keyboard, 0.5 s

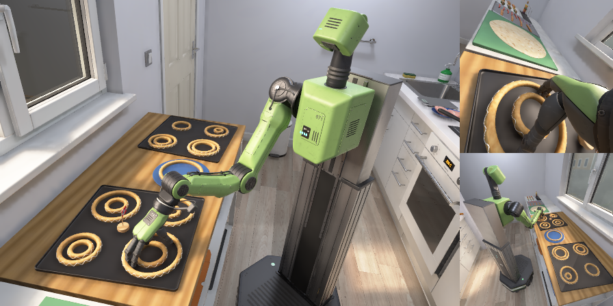R -184 742 669, -1 100 -1, -70 -2 -71, 96, tips 17 -23 118, 21 108 123, 5 105 124, -9 28 89. Base. Camera 758, 4 49 87, 100 -7 0

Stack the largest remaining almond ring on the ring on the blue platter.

> r14 ring 0 0 -1
